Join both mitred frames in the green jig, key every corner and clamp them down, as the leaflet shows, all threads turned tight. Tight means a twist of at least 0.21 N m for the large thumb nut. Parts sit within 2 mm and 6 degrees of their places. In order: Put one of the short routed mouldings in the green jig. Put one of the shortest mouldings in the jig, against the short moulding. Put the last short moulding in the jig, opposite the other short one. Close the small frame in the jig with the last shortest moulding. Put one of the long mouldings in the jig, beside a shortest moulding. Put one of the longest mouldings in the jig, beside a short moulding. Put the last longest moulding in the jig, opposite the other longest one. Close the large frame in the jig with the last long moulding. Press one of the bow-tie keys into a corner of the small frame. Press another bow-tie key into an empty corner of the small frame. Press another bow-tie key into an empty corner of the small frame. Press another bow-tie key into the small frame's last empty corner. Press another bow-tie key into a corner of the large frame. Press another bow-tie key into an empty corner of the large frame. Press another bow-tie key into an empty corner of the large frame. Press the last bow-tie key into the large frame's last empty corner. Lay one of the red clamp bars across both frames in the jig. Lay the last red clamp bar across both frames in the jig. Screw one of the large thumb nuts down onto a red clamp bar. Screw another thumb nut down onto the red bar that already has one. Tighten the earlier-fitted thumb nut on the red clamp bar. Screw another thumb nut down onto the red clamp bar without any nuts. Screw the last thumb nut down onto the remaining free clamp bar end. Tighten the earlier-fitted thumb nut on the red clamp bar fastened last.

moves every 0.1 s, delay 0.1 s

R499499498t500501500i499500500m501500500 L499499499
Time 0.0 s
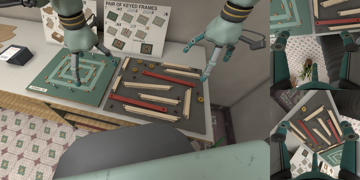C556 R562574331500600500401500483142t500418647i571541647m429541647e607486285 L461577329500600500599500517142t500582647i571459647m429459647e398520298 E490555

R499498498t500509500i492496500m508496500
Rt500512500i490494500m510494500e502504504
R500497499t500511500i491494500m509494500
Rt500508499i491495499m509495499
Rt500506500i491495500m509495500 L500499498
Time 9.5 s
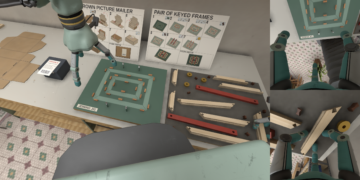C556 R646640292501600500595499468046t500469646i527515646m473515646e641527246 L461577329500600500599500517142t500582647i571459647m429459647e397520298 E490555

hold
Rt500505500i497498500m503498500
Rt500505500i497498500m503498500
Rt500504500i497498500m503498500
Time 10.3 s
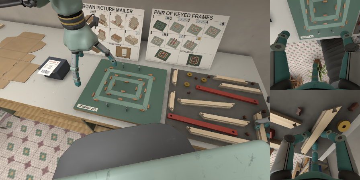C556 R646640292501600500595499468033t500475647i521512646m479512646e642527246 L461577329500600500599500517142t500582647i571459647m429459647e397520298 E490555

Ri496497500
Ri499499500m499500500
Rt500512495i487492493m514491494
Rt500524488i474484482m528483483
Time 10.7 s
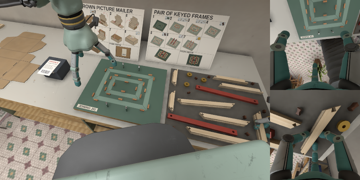C556 R646640292501600500595499468032t500474647i518511647m478513646e641527246 L461577329500600500599500517142t500582647i571459647m429459647e397520298 E490555

Rt500529483i468480473m534480475
Rt500528484i475482478m525483480
Rt500530483i479482481
R500496499m520483483
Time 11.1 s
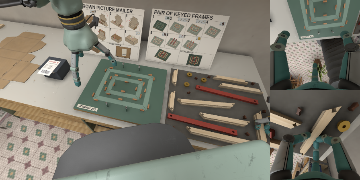C556 R646640292501600500595499468013t500478645i504509640m493509640e641527246 L461577329500600500599500517142t500582647i571459647m429459647e397520298 E490555

R500486499
R499472499i480481480m521482482
R495458500
R488451503500497500500t500528484m521482481
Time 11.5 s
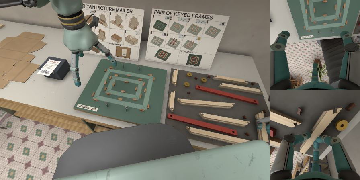C556 R646635292501600500595499468013t500479645i504510641m493509641e640522243 L461577329500600500599500517142t500582647i571459647m429459647e397520298 E490555

R474457510500493500500
R459468518500488500500
R447481524500484501500e502505512
R441490527500482501500
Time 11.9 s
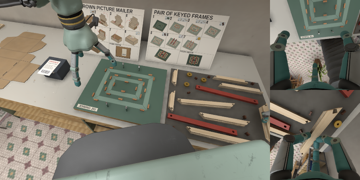C556 R637621296501600500597499476013t500479645i504510641m493509641e639517243 L461577329500600500599500517142t500582647i571459647m429459647e397520298 E490555

R438496528500481500500
R437498528500481500500
R436498528500481500500
R436498528500481501500
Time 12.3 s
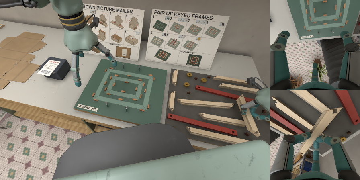C556 R616621306501600500600499499013t500479645i504510641m493509641e641526252 L461578329500600500599500517142t500582647i571459647m429459647e397520298 E490555

R436499528501481501500
R436499529501481500500
R437499529501481500500
R436499528500482500500e473587557
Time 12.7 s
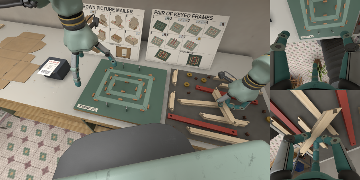C556 R595621316500600500598500522013t500479645i504510641m493509641e640552267 L461578329500600500599500517142t500582647i571459647m429459647e398520298 E490555

R436498528500482500500
R435498528500481500500
R435498528500480500500
R436498528500480499500e453517563
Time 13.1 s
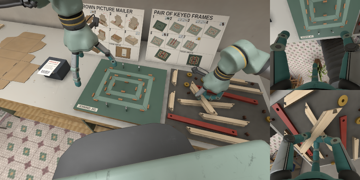C556 R573621326500600500591500542013t500479645i504510641m493509641e627572287 L461578329500600500599500517142t500582647i571459647m429459647e397520298 E490555

R436498528500481499500e452505561
R437498528500481499500e451498557
R437499528500481500500e448494553
R437498528500481500500e447492548
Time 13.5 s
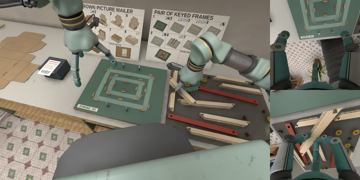C556 R552621336501600500578500562013t500479645i504510641m493509641e611572307 L461577329500600500599500517142t500582647i571459647m429459647e398520298 E490555

R437498529501481501500
R436498528501481501500
R436499528501481501500
R436499528500481500500
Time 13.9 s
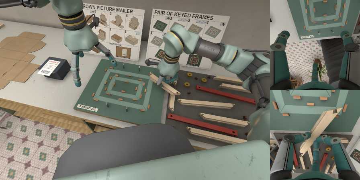C556 R530621346500600500563500578013t500479645i504510641m493509641e592570321 L461577329500600500599500517142t500582647i571459647m429459647e398520297 E490555

R437499528500481500500
R437499528500481500500e434485524
R440501527501482500500e436488518
R443503525501483501500
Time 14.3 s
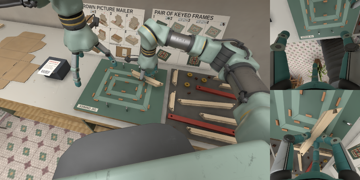C556 R509621356501600499543500590013t500479645i504510641m493509641e570566329 L461577329500600500599500517142t500582647i571459647m429459647e398520297 E490555

R451510522501485501500
R459516518501487501500
R473520512501491500500
R485520506
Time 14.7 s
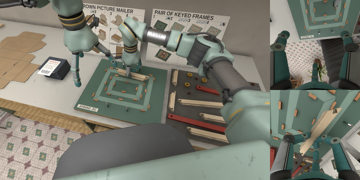C556 R493625364501600500527500596013t500479645i504510641m493509641e553566331 L461578329500600500599500517142t500582647i571459647m429459647e398520297 E490555

R495515502
R499508500
hold
hold
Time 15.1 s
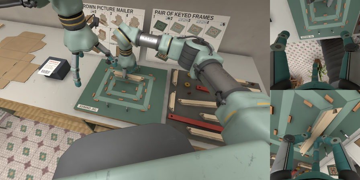C556 R490630365501600500525500597013t500479645i504510641m493509641e551568330 L461577329500600500599500517142t500582647i571459647m429459647e398520297 E490555

hold
hold
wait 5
R502499499
hold
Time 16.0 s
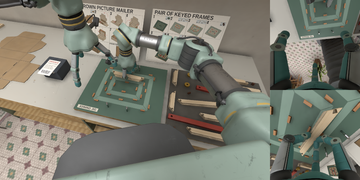C556 R490630366501600500525500597013t500479645i504510641m493509641e551568330 L461577329500600500599500517142t500582647i571459647m429459647e398520297 E490555

hold
hold
R501500500495498502500
R501501501490496503500
R501502502486495504500
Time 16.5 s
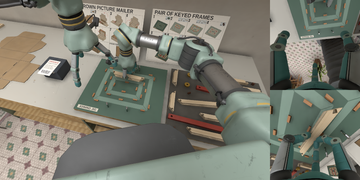C556 R490631366500600497524503597013t500479645i504510641m493509641e550568330 L461577329500600500599500517142t500582647i571459647m429459647e398520297 E490555

R501502502486495504500
R501505501490497503500
R501507499
R501508498
